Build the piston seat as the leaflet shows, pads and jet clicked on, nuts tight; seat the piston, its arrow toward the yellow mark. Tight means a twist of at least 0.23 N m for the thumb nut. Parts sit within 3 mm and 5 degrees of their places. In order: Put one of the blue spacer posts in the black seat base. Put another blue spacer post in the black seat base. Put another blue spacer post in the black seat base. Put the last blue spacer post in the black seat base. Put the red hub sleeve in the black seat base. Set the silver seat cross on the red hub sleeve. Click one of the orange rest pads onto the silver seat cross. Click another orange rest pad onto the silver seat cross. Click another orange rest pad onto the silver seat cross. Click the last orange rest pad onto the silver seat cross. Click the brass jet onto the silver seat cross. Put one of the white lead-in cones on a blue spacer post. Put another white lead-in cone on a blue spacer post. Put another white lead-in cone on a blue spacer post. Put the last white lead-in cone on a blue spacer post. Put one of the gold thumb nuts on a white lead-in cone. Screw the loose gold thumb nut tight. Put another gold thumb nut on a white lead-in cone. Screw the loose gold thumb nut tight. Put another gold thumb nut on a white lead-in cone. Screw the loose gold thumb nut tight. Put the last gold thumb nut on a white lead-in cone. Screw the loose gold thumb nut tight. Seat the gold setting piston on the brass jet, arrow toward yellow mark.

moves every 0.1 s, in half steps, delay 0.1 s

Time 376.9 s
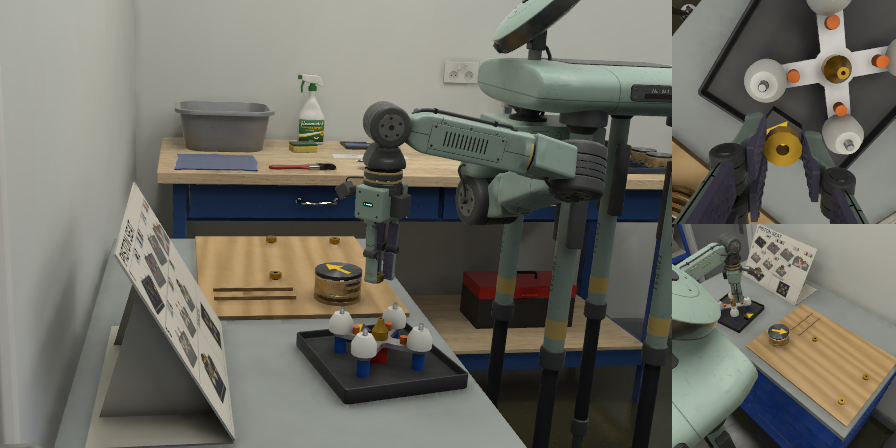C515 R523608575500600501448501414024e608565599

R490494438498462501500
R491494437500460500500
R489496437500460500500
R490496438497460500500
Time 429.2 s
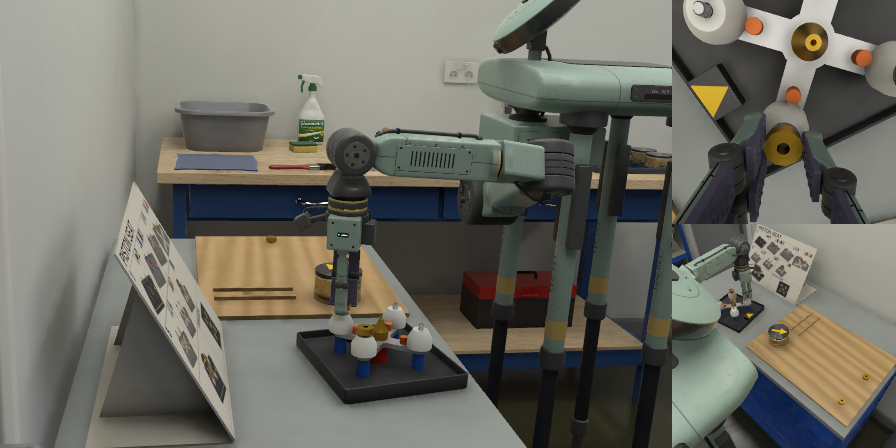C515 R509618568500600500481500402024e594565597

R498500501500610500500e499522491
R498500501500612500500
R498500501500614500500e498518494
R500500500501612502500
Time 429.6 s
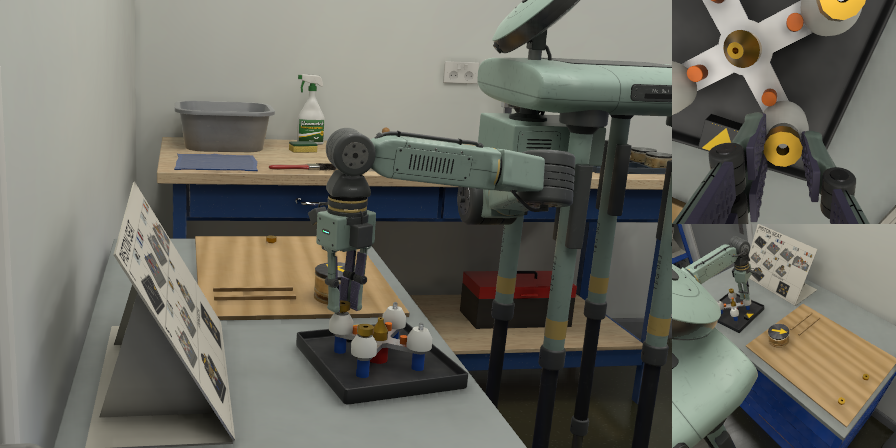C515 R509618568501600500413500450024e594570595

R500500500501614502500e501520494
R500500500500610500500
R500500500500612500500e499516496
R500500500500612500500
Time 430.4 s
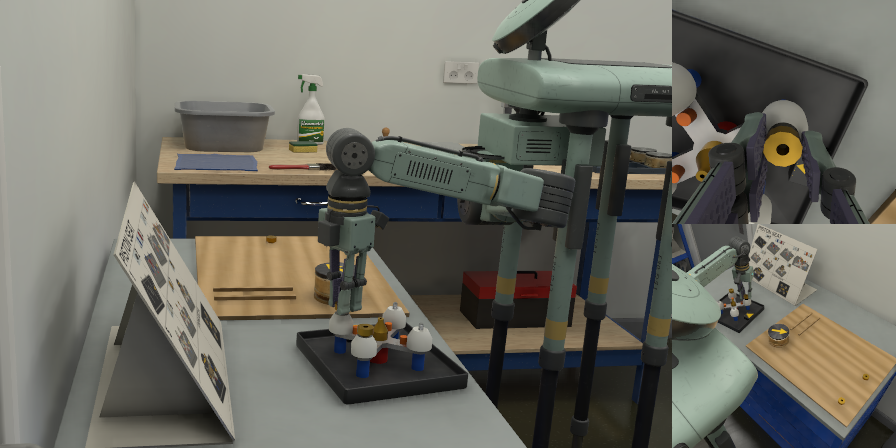C515 R509618568500600500452500588024e593578593

R500500500501612502500
R500500500500614500500e500500500
R500500500500612500500
R500500500500614500500e499506498
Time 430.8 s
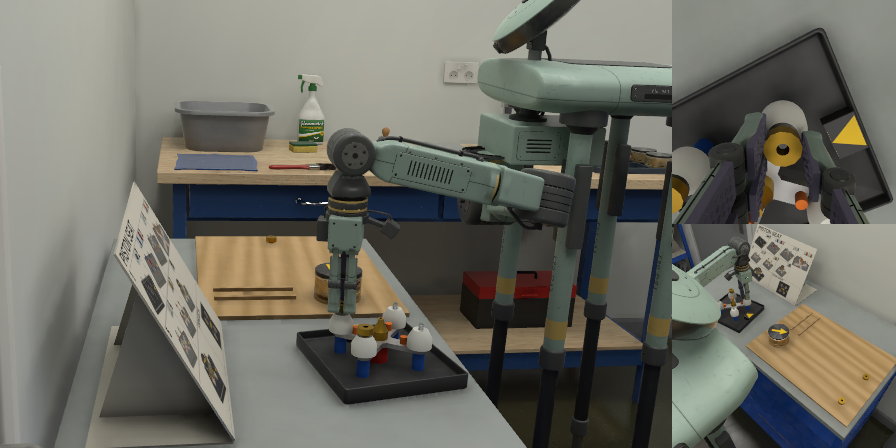C515 R509618568500600500529500596024e594578593

R500500500501614502500e502486503
R500500500501612502500e502486503
R500500500500612500500
R499500498500612500500e498514497
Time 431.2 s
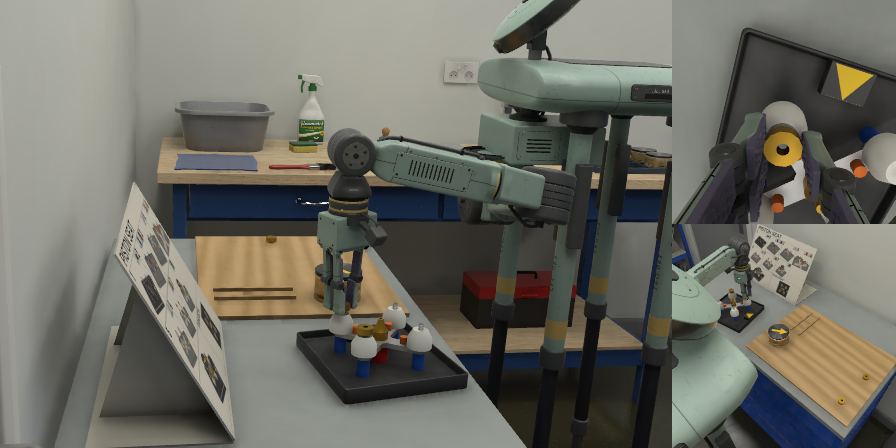C515 R510618568500600500588500547024e594577593

R499500498500614500500e501498502
R500500500501610502500e505488504
R500500500501614502500e504494502
R498500501500612500500
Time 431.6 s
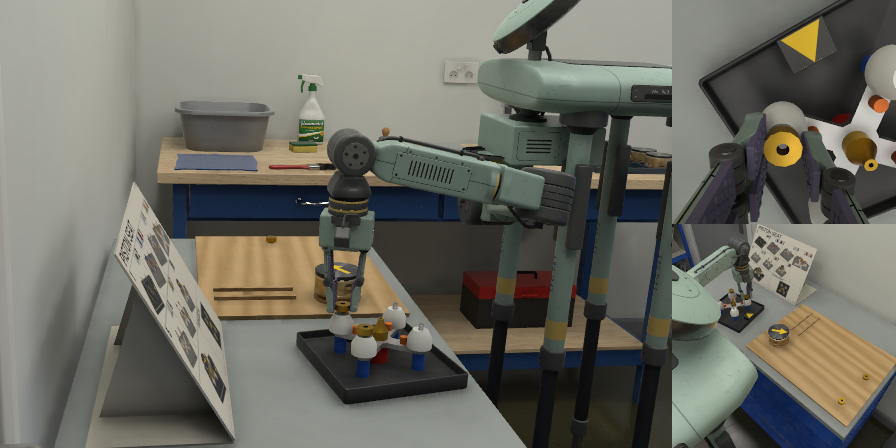C515 R510618568500600500595500469024e594576593

R497500500498612501500e498514497
R497500500501608502500
R498500501501584502500
R498500501501556502500e499506498
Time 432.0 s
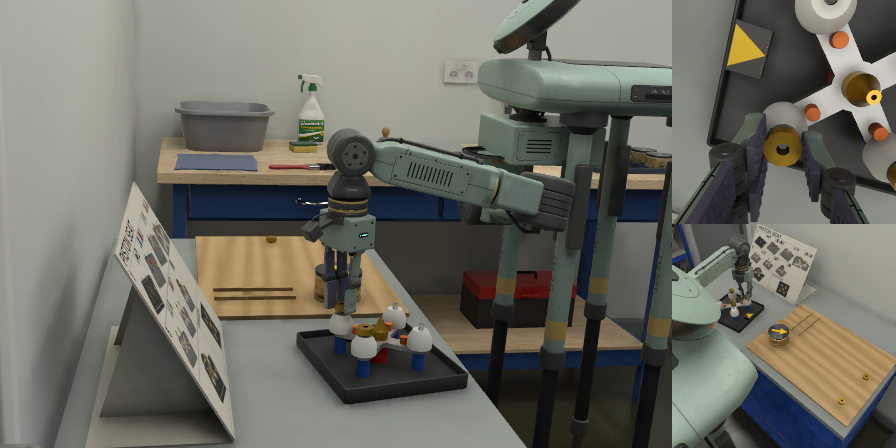C515 R510618567501600500555500417024e593579593

R498500501500528500500
hold
hold
R498500501501484502514
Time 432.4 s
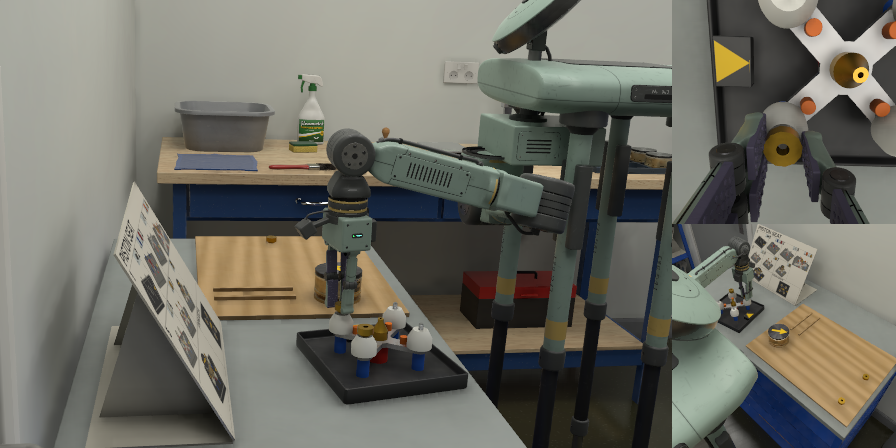C515 R509618567501600500539500408024e593579592

R498500501501462502507
R500500500500430500500e504492502
R502500499499404498500
R502500499500390500500e505484504
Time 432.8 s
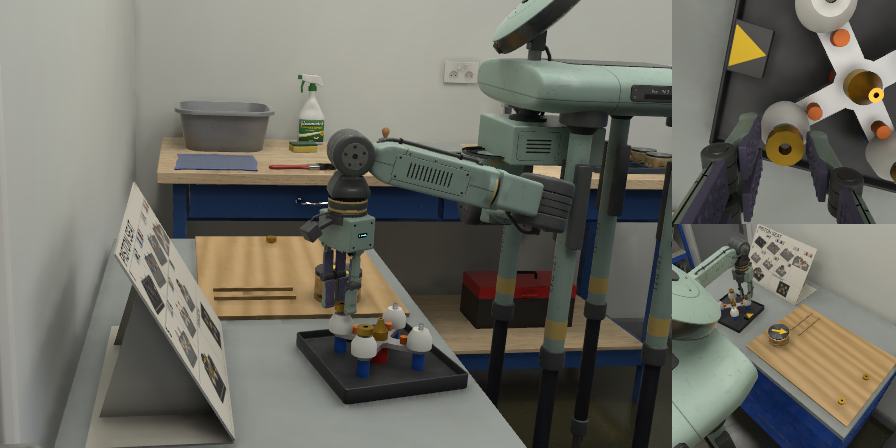C515 R509618568500600500568500427031e593579592

R500500500500388500500
R501500502500386500500e504480505
R501500502500386500500
R500500500500390500500e505478506
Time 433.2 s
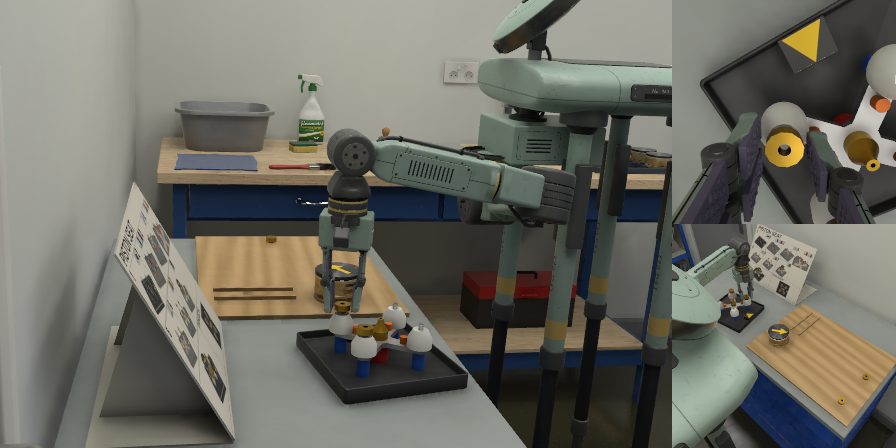C515 R509618568500600500600500506031e594575593

R500500500500386500500
R500500500500386500500e500476507
R500500500500388500500
R500498500500388500500e500476507
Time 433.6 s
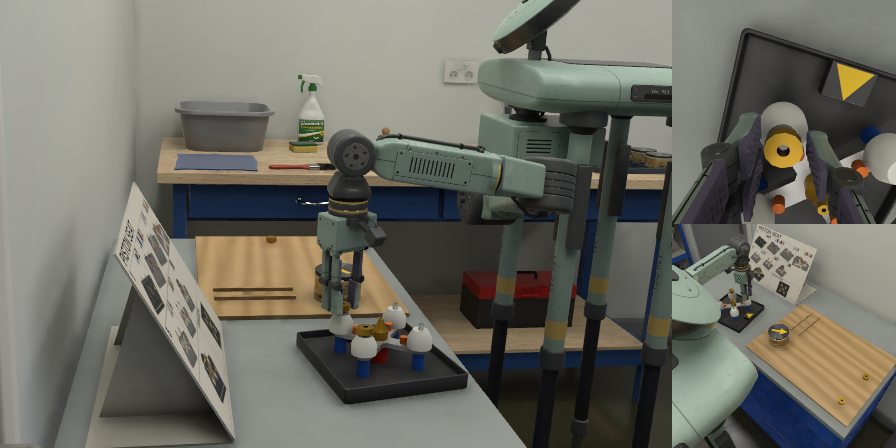C515 R509618568500600500572500569031e595572594

R498500501500388500500
R500500500500388500500e499476508
R500500500500388500500
R500498500500388500500
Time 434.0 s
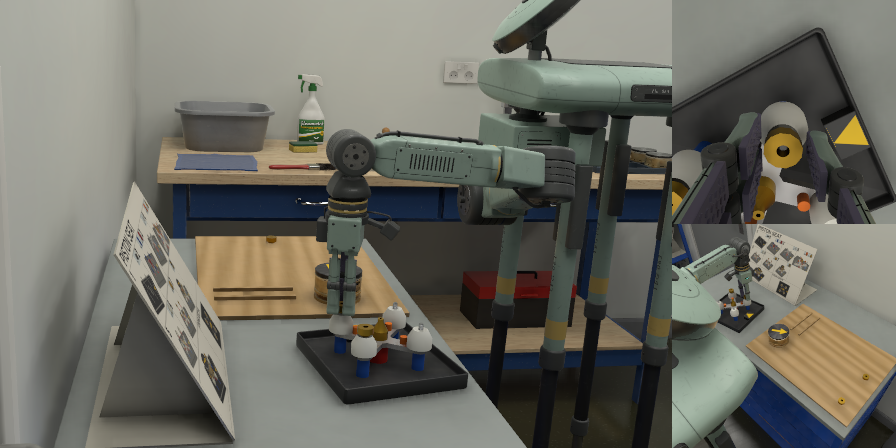C515 R509618568500600500491500600031e595566596

R498500501500390500500e499500498
R497500500500390500500
R499500498500386500500e500510497
R502500499500388500500
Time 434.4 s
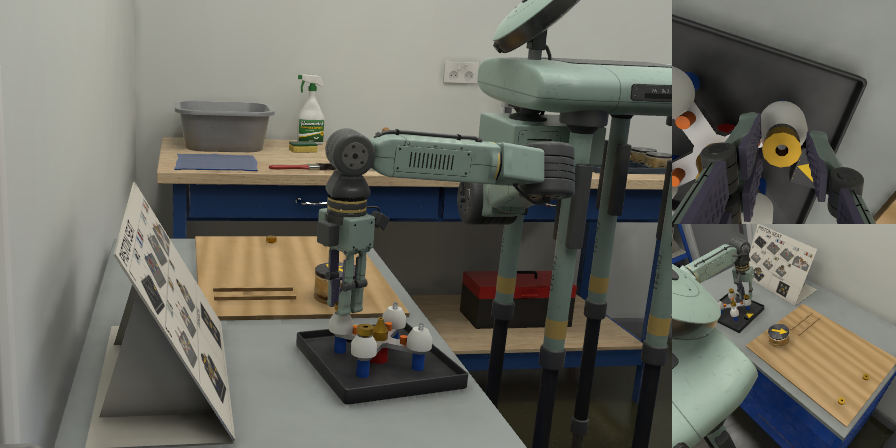C515 R509618568500600500423501564031e594566596

R500500500500388500500
R500500500500386500500
R500500500500388500500e502502499
R500500500500386500500
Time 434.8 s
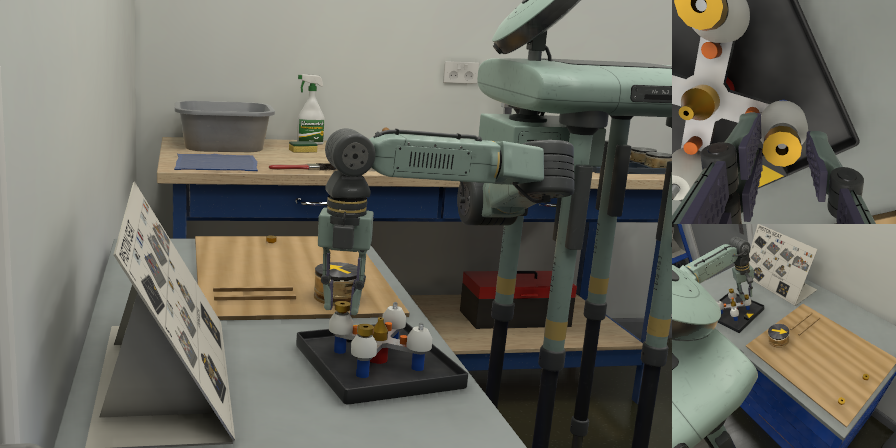C515 R509618568500600500400500500031e594565597

R500500500500388500500e502510496
R500500500500388500500
R500500500500388500500
R502500499500388500500
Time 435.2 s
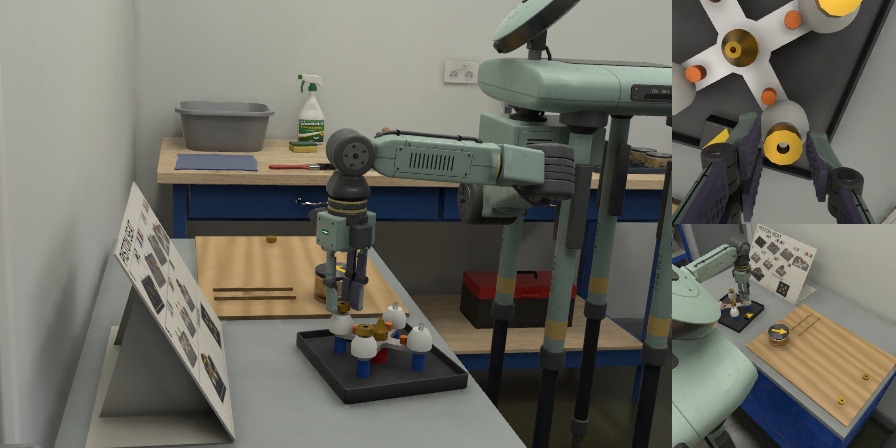C515 R509618568500600500437500422031e594566596

R500500500500392500500
R502500499500416500500e502504499
R500500500500446500487
R500500500500488500500
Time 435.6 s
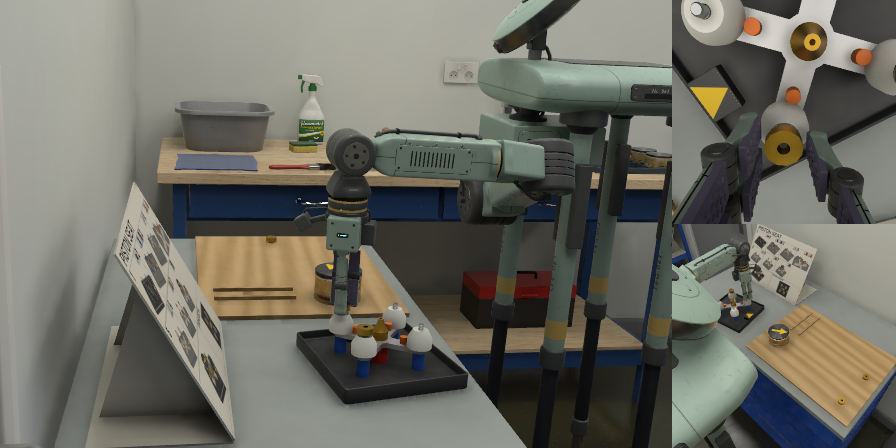C515 R509618568500600500489500401031e594565597

R500500500500526500500
R500500500500568500500
R499500498500596500500e500520493
R499500498500608500500
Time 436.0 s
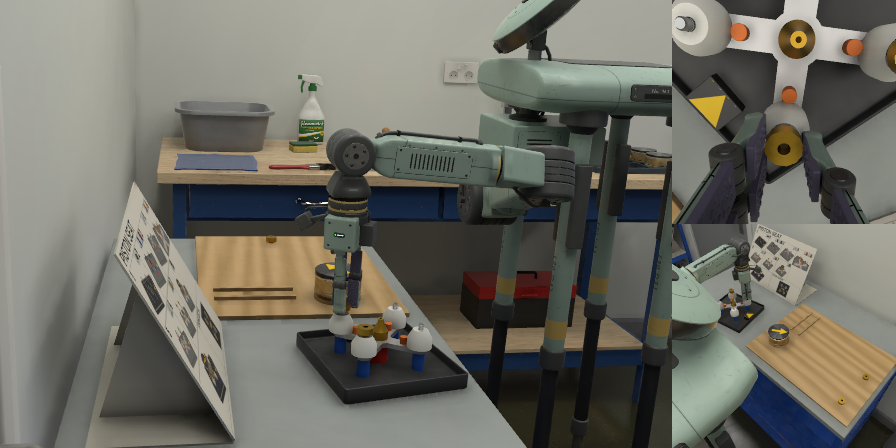C515 R509618568500600500455500411024e594568596

R499500498500612500500e501520494
R499500498500614500500
R497500500500612500500e499518496
R497500500501614502500
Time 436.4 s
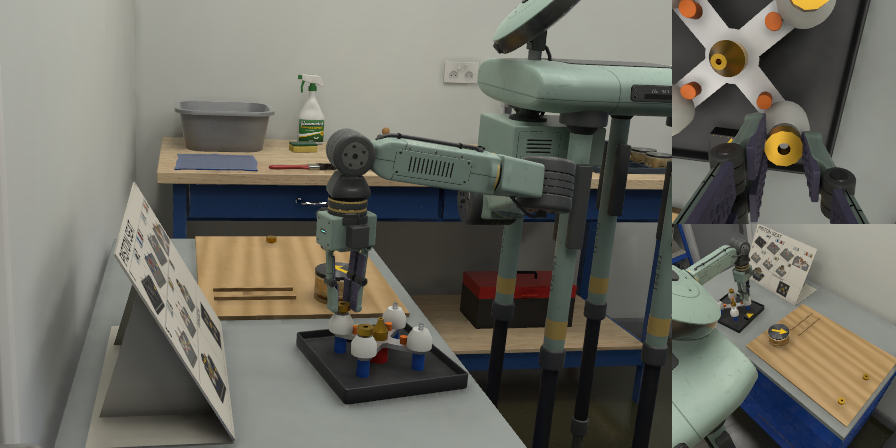C515 R509618568501600500408501460024e594572594

R497500500501612502500e499516496
R498500501501614502500
R498500501498614501500e499516496
R498500501500614503500
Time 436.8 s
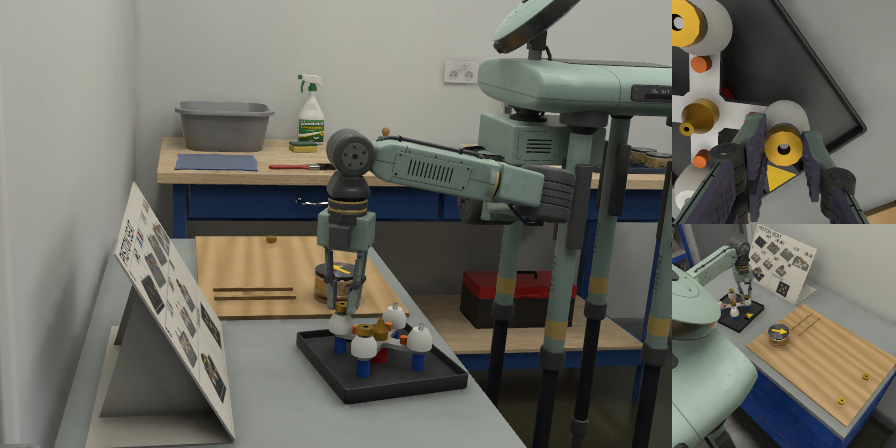C515 R509618568501600500412501547024e594576593

R498500501501612502500e498512497
R498500501500610500500e502488503
R498500501500612500500e504482505
R498500501501614502500
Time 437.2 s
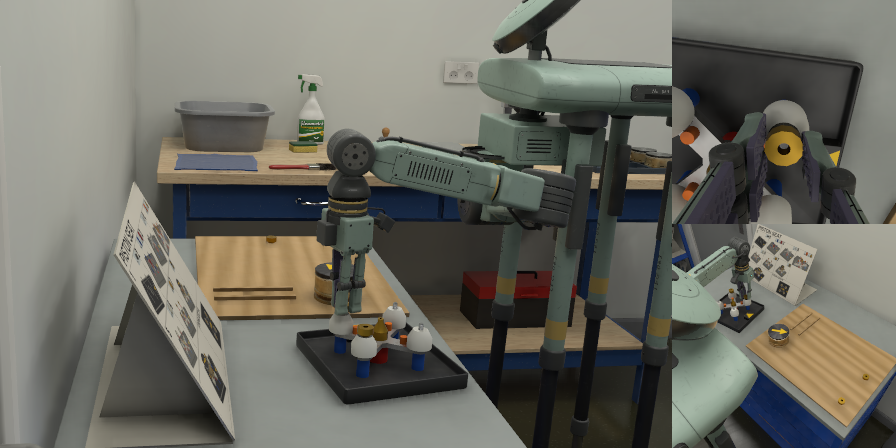C515 R509618568500600500470500595024e594576593

R498500501500614500500e498514497
R498500501500612500500e499508498
R498500501501614502500e502488503
R498500501501612502500e504492502
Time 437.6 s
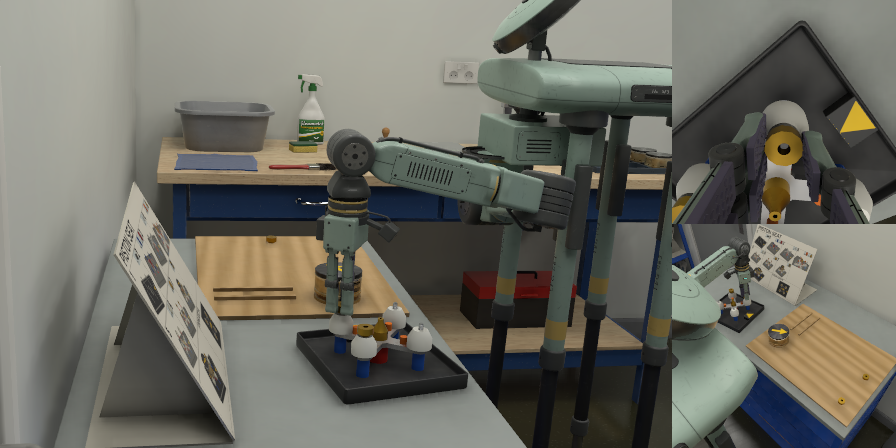C515 R509618568500600500547500588024e594577593

R498500501500614500500
R500500500500614500500e498514497
R500500500500612500500e501496502
R500500500501614502500e502486503
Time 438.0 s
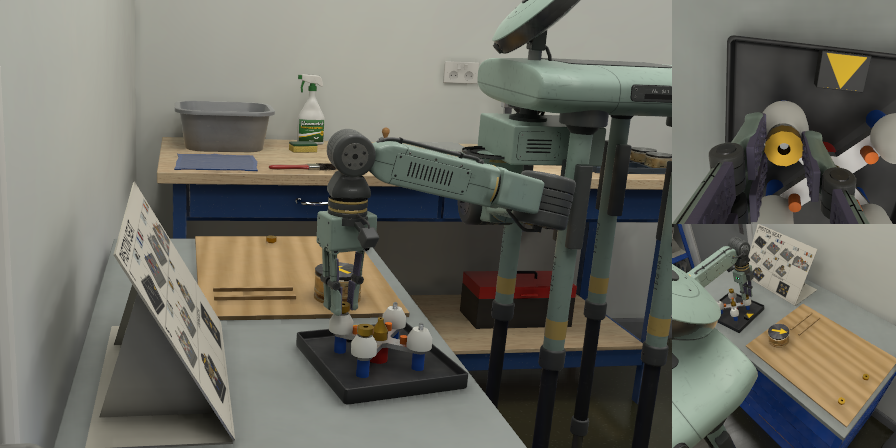C515 R509618568500600500596500528024e594577593

R500500500501614502500e500496500
R500500500500612500500
R500500500500612500500e498514497
R500500500500614500500
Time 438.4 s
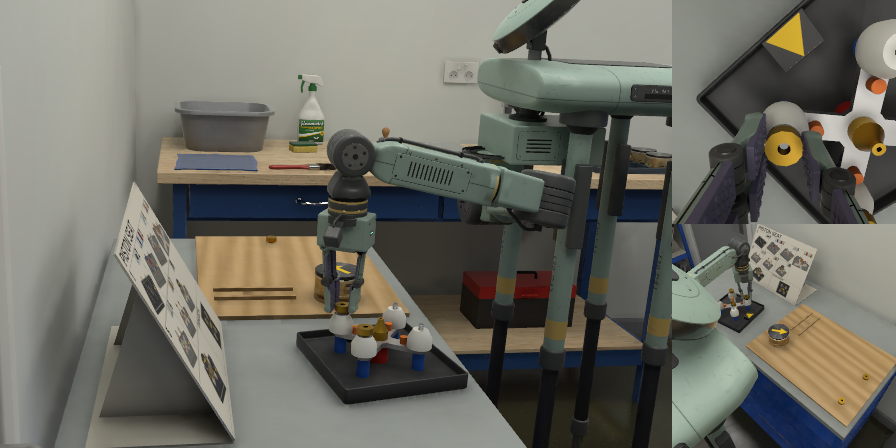C515 R509618568500600500592500460024e594578593

R500500500500608500500e498514497
R500500500500584500500
R500500500500558500500e500502500
R500500500500528500500
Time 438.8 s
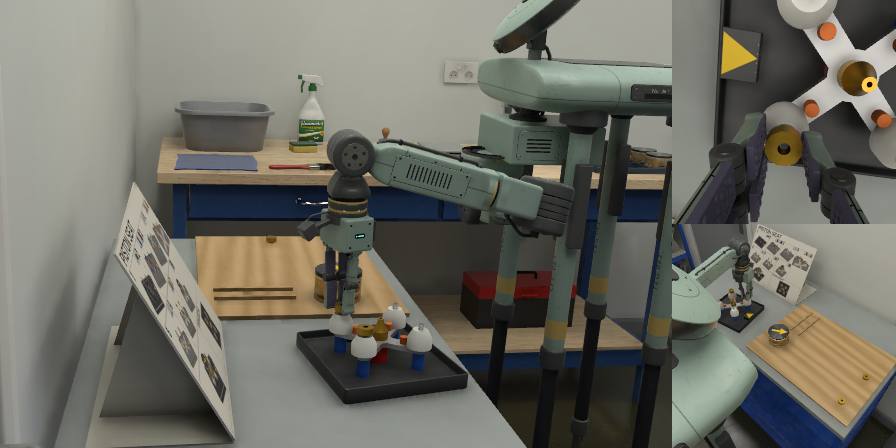C515 R509619568500600500546500411024e593580592

hold
hold
R500500500500484500514
R500500500500462500507
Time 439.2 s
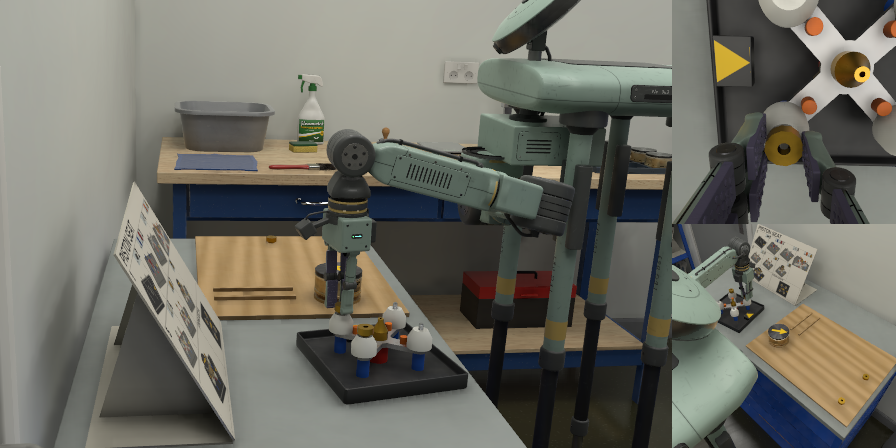C515 R509619568500600500542500409025e593580592

R500500500500430500500e504492502
R500500500500404500500
R500500500500390500500e505484504
R500502500500388500500
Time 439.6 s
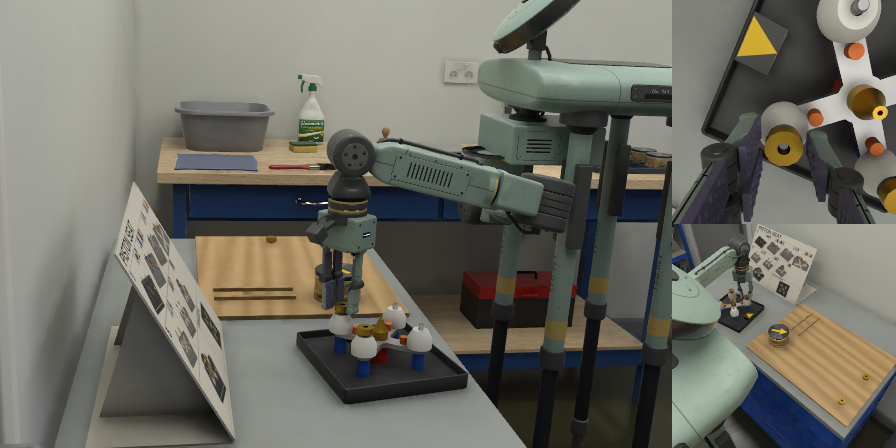C515 R509619568500600500586500450031e593578593

R500500500500390500500e504482505
R501500502500386500500
R500498500500388500500e505478506
R500500500500386500500
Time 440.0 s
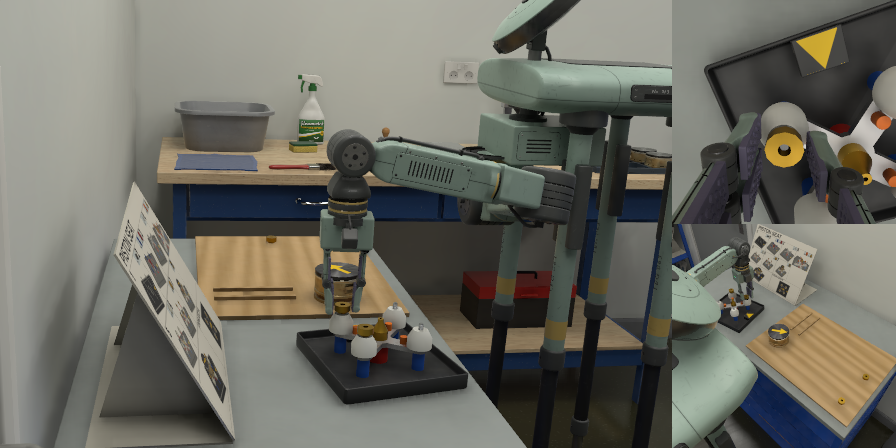C515 R509619568500600500597500526031e594575594

R500498500500388500500e502478506
R500500500500388500500
R500500500500388500500e500476507
R500500500500388500500
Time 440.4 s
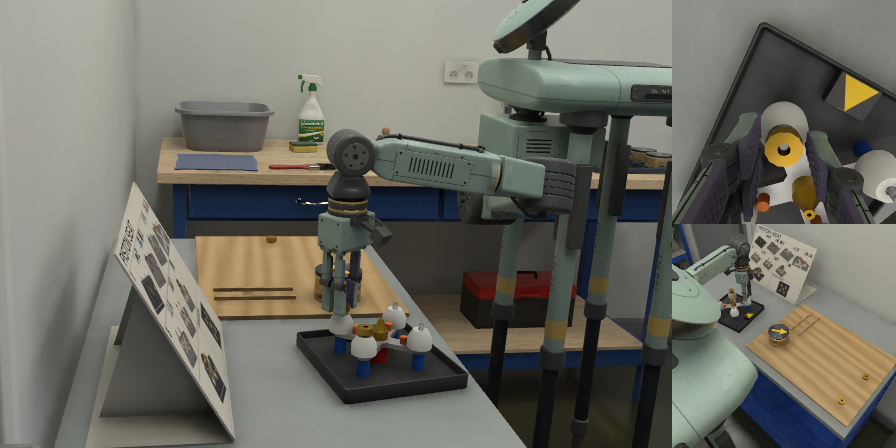C515 R509619568500600500548500587031e594571595

R500500500500390500500e500478507
R500500500500388500500
R500500500500388500500e500474510
R498500501500390500500e501488504
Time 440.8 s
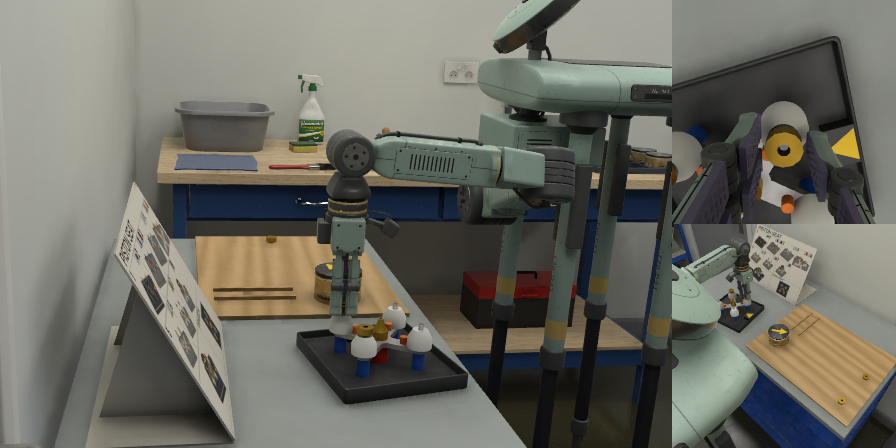C515 R509619568500600500482500598031e594568596

R500500500500388500500
R498500501500386500500
R500500500500386500500e500502500
R500498500500388500500e500510497
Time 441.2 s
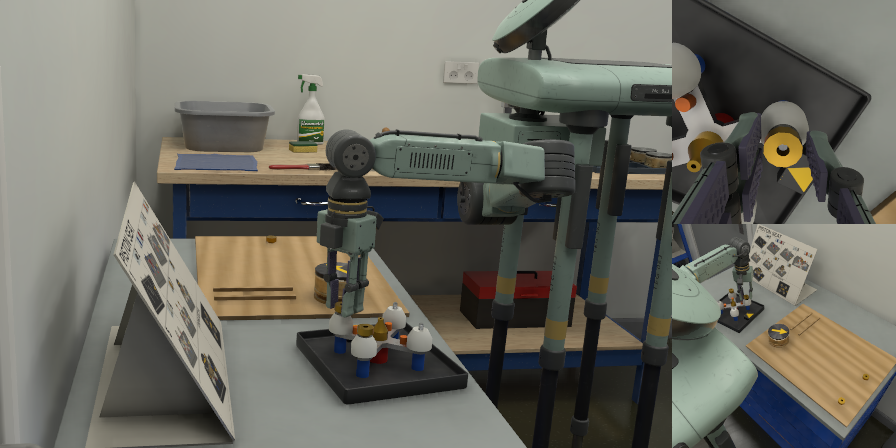C515 R509619568500600500412500547031e594565597

R500500497500390500500
R499500498500390500500e500500500
R500500500500386500500
R500500500500386500500
